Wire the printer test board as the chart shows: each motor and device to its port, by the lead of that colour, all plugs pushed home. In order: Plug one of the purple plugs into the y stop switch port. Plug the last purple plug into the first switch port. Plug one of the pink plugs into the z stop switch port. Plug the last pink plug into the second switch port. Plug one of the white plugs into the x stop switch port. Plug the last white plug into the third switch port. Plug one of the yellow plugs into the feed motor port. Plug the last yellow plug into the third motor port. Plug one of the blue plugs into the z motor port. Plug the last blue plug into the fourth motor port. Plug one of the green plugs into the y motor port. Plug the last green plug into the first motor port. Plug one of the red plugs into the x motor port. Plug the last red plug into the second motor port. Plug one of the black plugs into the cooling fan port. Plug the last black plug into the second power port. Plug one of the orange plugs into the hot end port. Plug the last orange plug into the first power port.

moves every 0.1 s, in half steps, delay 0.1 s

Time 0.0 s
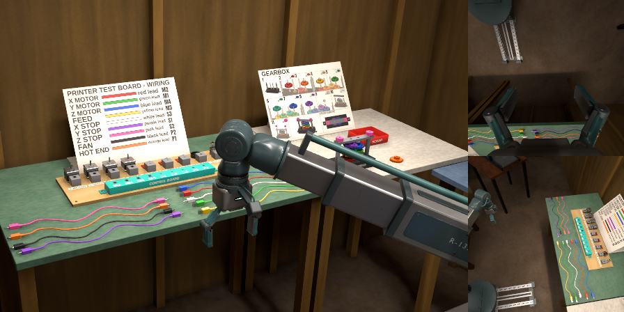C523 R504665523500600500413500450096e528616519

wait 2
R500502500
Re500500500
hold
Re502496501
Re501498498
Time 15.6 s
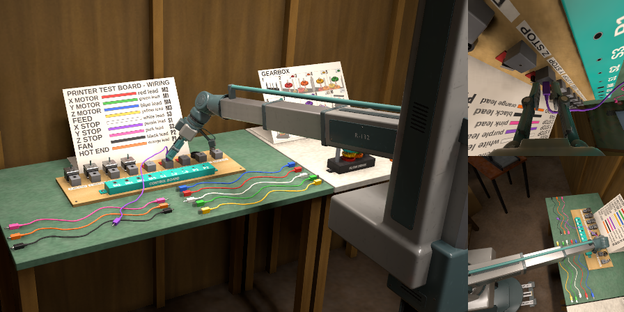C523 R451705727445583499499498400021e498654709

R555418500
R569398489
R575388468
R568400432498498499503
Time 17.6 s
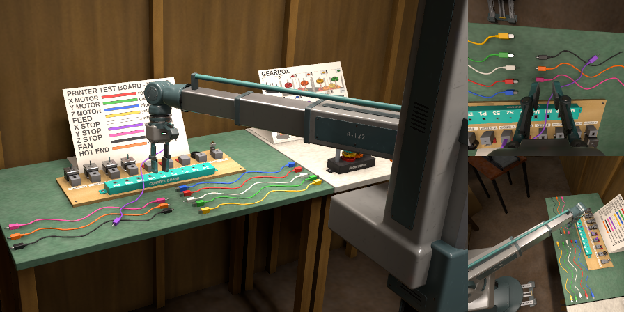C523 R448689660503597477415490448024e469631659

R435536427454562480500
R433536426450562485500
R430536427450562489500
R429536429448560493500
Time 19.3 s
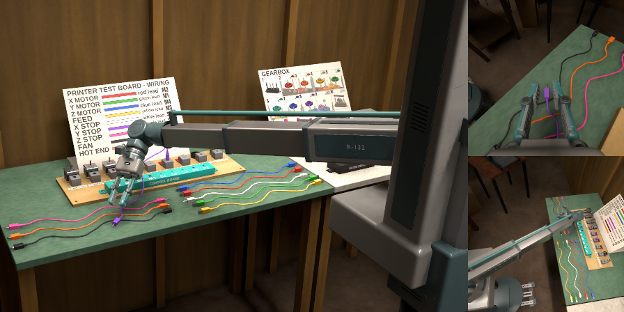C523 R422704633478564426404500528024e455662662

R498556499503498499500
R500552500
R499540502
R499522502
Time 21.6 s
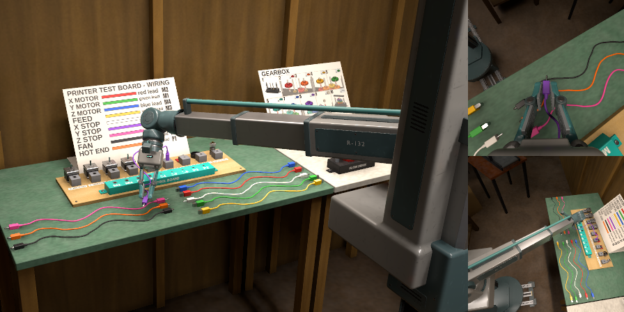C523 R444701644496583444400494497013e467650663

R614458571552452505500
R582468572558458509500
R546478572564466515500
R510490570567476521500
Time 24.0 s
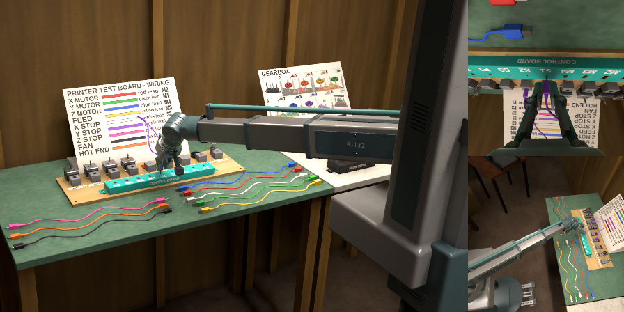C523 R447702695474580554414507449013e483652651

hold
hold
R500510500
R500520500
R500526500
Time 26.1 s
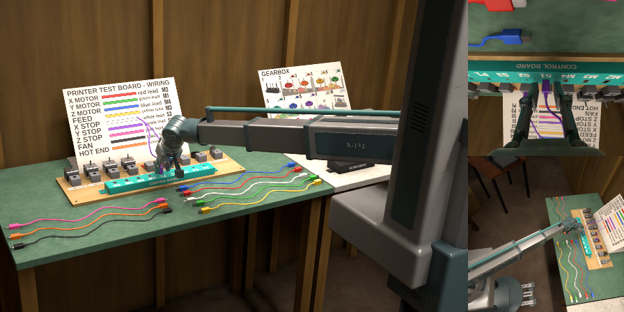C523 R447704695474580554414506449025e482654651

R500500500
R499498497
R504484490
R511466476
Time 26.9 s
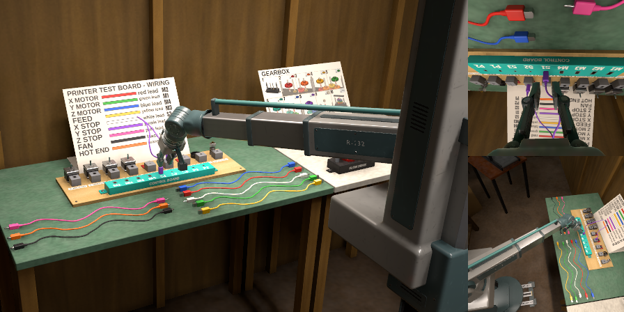C523 R450693687474580553415507448021e486646645

R518452435474462467500
R507480448469454459500
R499504461465450454500
R496516469464448453500
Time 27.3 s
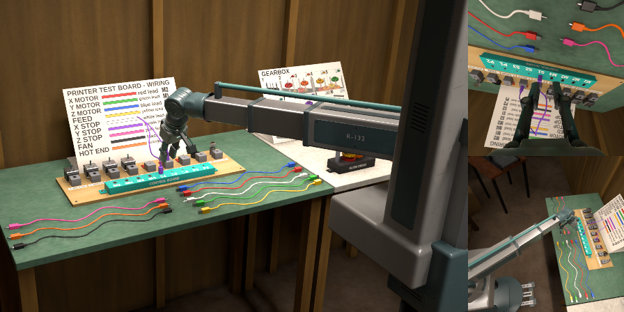C523 R453685676482592536431513429024e487632643

R494522472464448453500
R495524475466450452500
R493526477470450450500
R492528479474450448500
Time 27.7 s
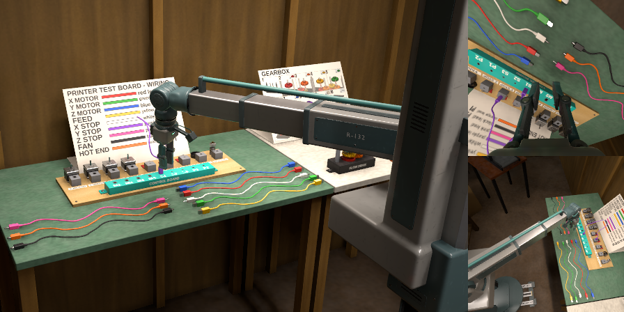C523 R453688671502599513460513409024e475630650

R491528480479450444500
R489528481484450443500
R486528484492450442500
R486528489496450443500
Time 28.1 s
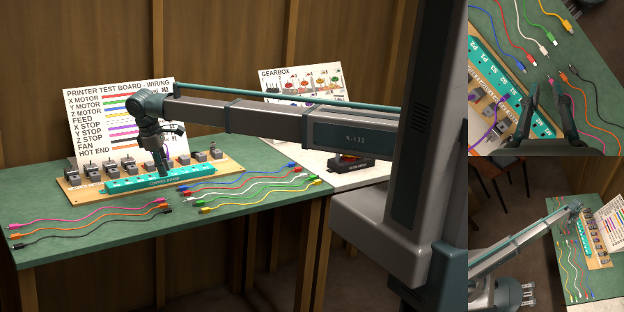C523 R451693667532594506493509401024e457636653

R485530490502450442500
R485530490506450442500
R482528491508450446500
R484526492508454450500
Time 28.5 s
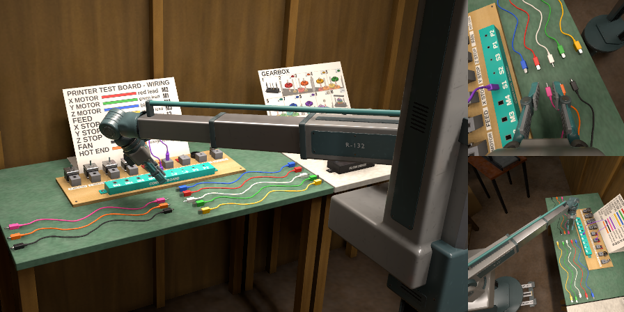C523 R449699666559578521527506404024e440649645

R486522496507464459500
R490516496505474470500
R494508498504484483500
hold
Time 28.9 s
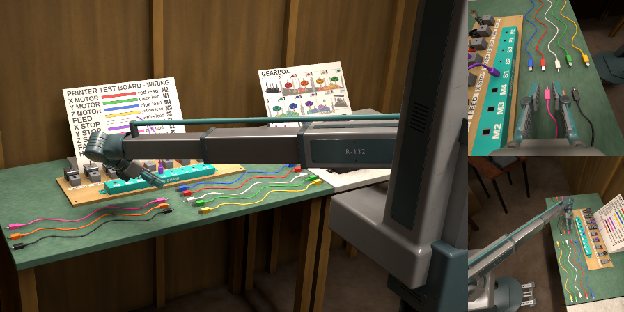C523 R446702665569562538547501412024e430661635

hold
hold
hold
R502516501499504502500
R503534499496506502500
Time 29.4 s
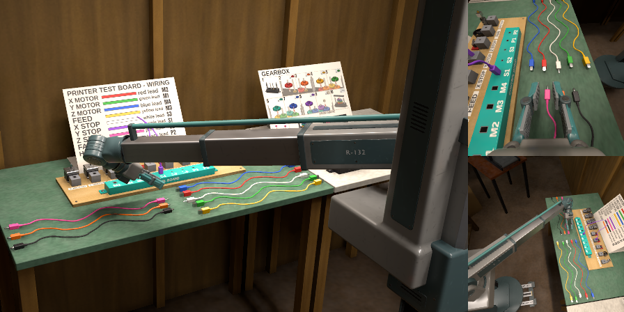C523 R446702665569560540549500413024e430663634

R503552499496508502500
R503558499498506503500
R503552499498504503500
R503540499
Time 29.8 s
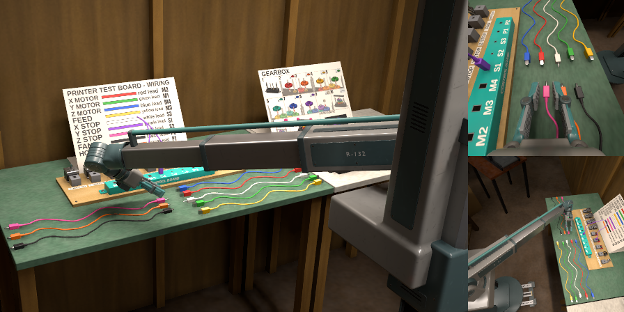C523 R447711665570562536546500411024e430669636

R500522500
hold
hold
R500502500500500500476
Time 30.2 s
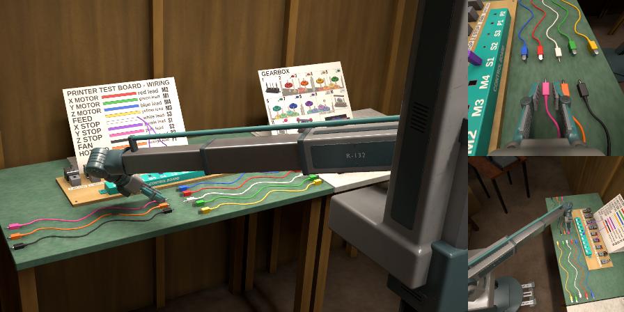C523 R447715665569563535545500411024e430673636

hold
hold
hold
hold
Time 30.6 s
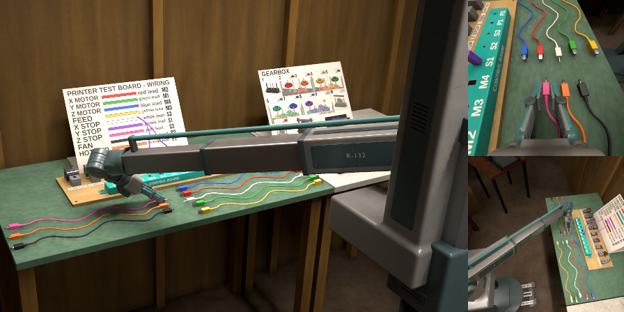C523 R447715665569563535545500411013e430673636

hold
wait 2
R502478501498500503500
R508458505496502510500
R523450517487502527500
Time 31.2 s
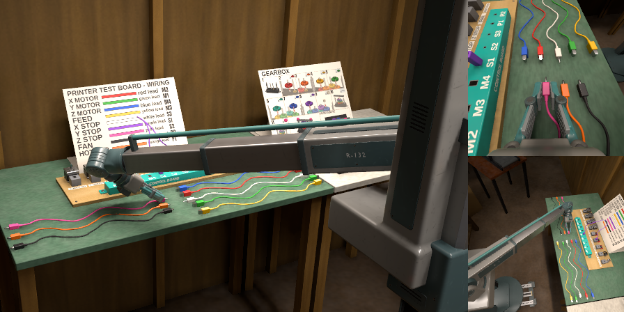C523 R447714665569564535545499411013e430673636

R539456528478504545500
R552464538471504560500
R555466540470504566500
R557468541469504568500
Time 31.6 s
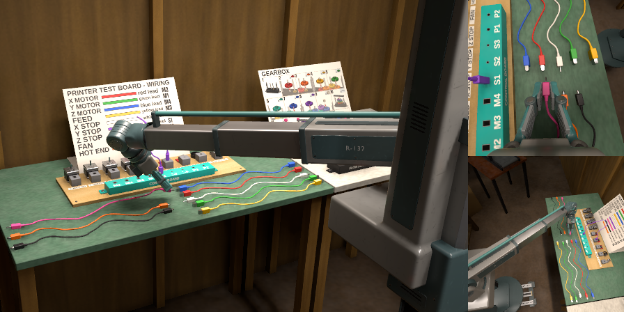C523 R454706670549584523543500410013e444656644

R557468541470506569500
R559470545471508567500
R564472548473510568500
R568476553475512569500
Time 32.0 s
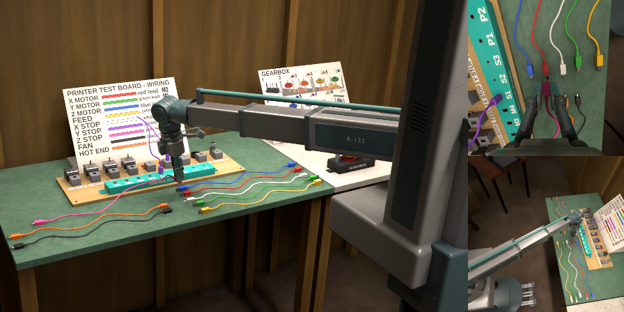C523 R464701677511599505540500408013e474642658

R572476558476516568500
R575480565479520567500
R578484571481524566500
R568488586482528565500
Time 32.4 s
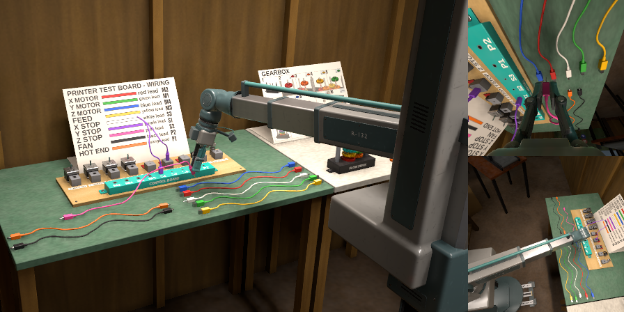C523 R477697688470595492530501405013e507639673

R550490601486530560500
R507496616489530543500
R463502624495528526500
R434512626498522511500
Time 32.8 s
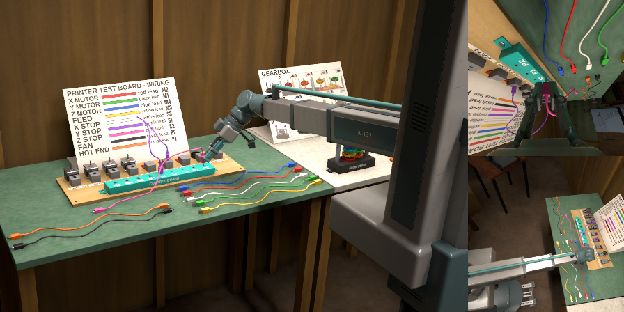C523 R483695705440580493512500401013e532645687

R424518622500516504500
R430520609
R441520595
R455516574
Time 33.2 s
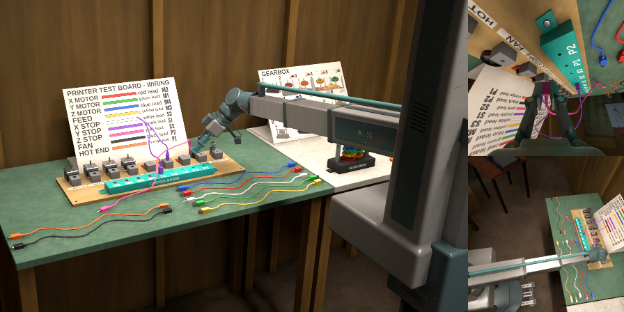C523 R471698727437578498503500400013e522650705

R468512553
R482506529
hold
hold
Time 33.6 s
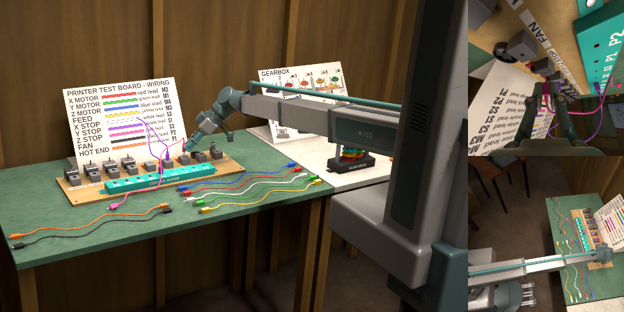C523 R465700735437578498503500400013e515652716

R500500500
hold
hold
R500508500501502498500
R500514500
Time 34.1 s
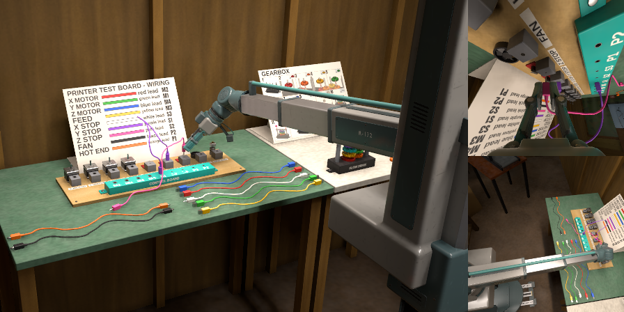C523 R465700736437578498503500400013e515652716

R500518500
R499516502
hold
hold
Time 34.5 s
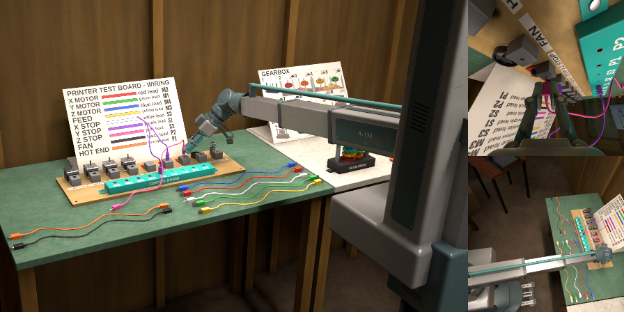C523 R465702735437578499502501400013e515654716

R497502501
R494498501
R494502501
R494508501
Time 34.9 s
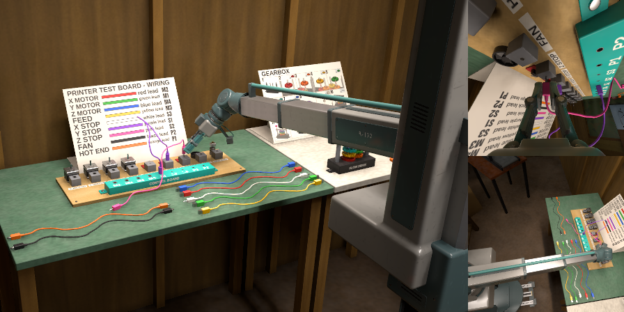C523 R465702736438578499502501400013e515654716

R497510501
hold
hold
R503502499
R507498500
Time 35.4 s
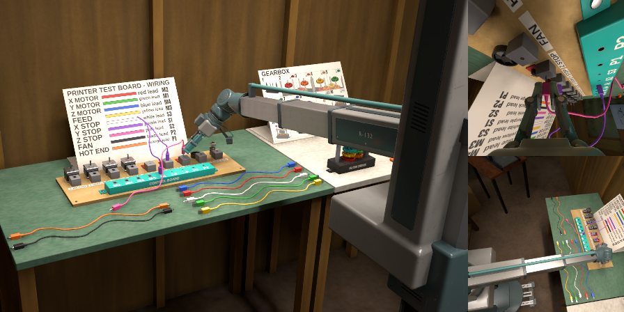C523 R465702736437578499502501400013e515654716

R507502500
R504508500
R502510501
hold
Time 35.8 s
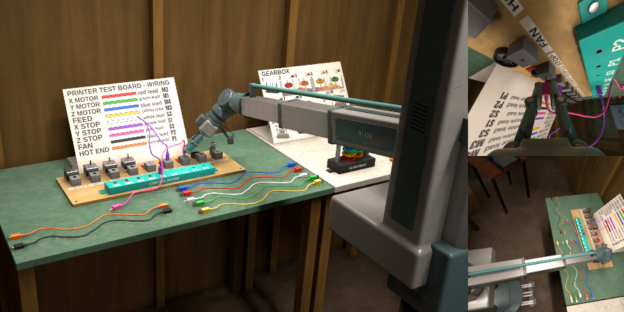C523 R466702736437578499502501400013e515654716

hold
hold
R499510502
R499518502
R499526502
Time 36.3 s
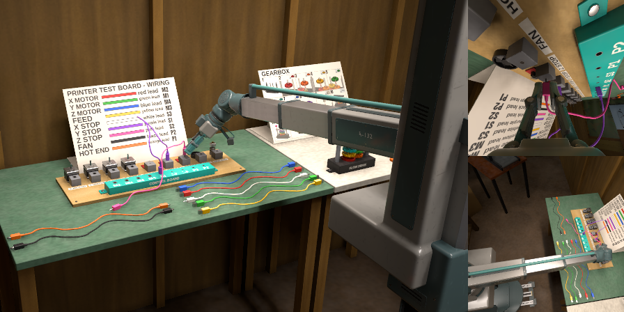C523 R466703735437578499502500400013e516655716

R499528502
R499526502
hold
R499510502
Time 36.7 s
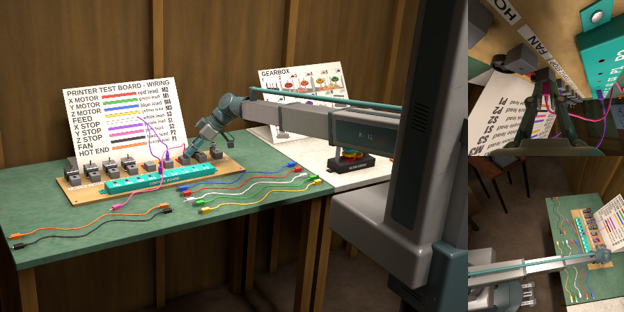C523 R466706735436577499502500400013e516657716

R499504502
R499500502
R499498502
R499496502
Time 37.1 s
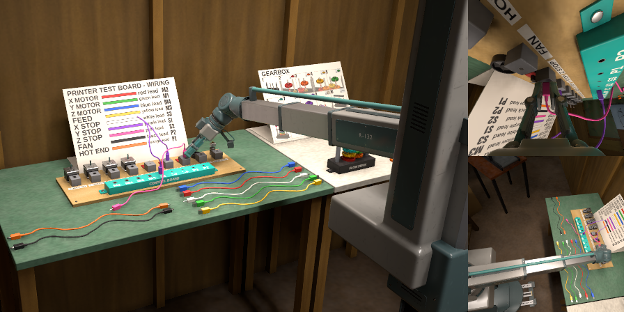C523 R466706735437578499502500400013e516657716

hold
hold
R499498502502500501514
R499498502502500501508
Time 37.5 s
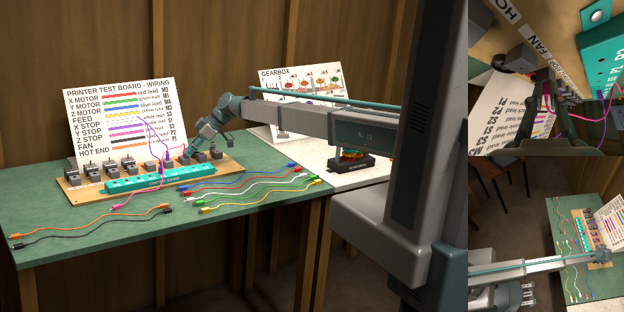C523 R466706735438578499502500400013e515656716

hold
hold
R507492500
R519476500
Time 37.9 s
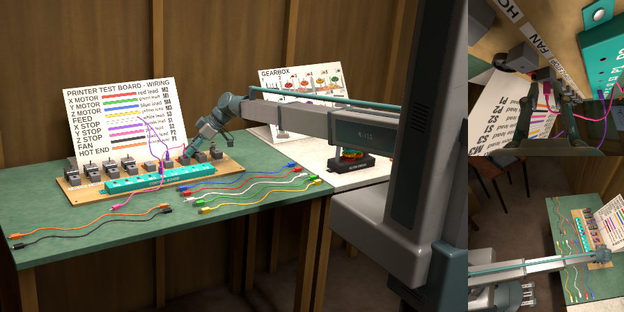C523 R466705736438578499502501400027e515656716

R538452500
R559428500500500500505
R575408494
R584396480
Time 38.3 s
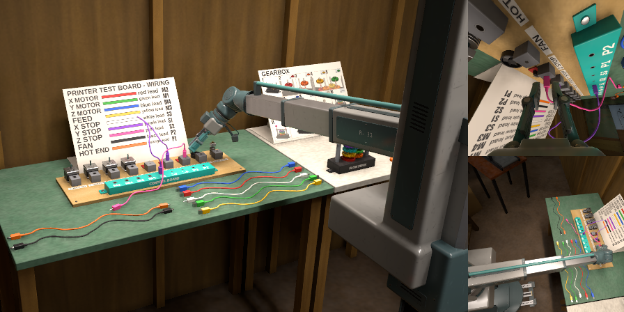C523 R471698736438578499502501400021e521650716

R573400449500500500503
R554420411
R532444376
R515462358498502499500
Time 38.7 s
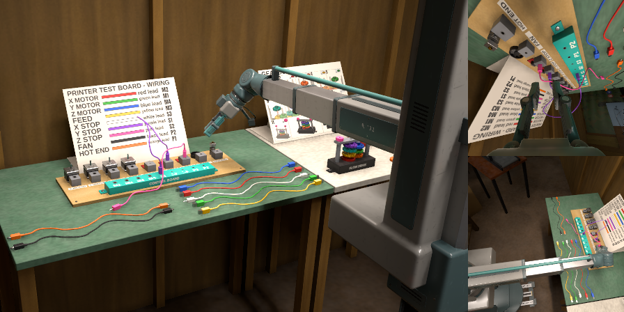C523 R485681728438578499502501400024e533635707

R500476355494512494500
R482490358488528485500
R465502376482544476500
R455514400477554469500
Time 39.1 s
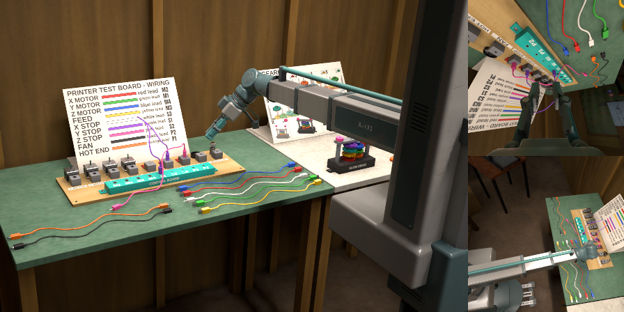C523 R485676703440580501495498400024e534629682

R449520427477560466500
R447526442475562465500
R445526448475564465500
R445528453473564464500
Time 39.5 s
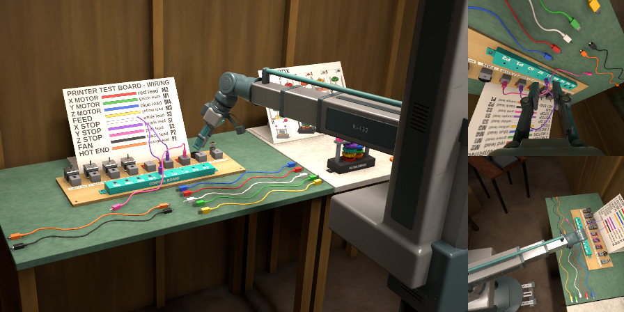C523 R477679688459591507461489409024e518626666

R445528453472564466500
R442528453470564469500
R439528451469566471500
R436530452467566474500
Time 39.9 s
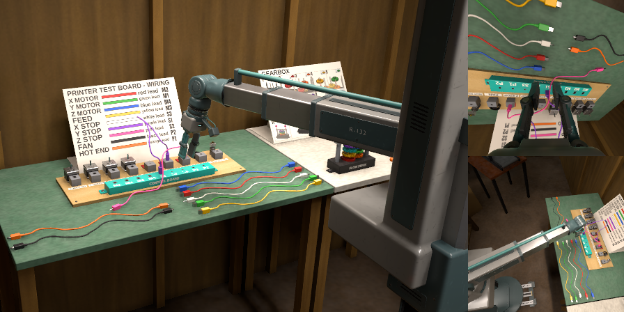C523 R467684679481598503427488433024e498627662

R432530454465566477500
R429530455462564481500
R426528455459564486500
R425530454459564490500
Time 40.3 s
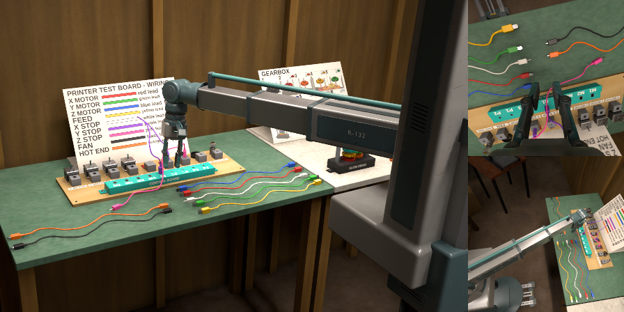C523 R455689671494599487405490470024e479631664

R421530457457564496500
R420530458458564502500
R416530461459564505500
R415530462458566506500
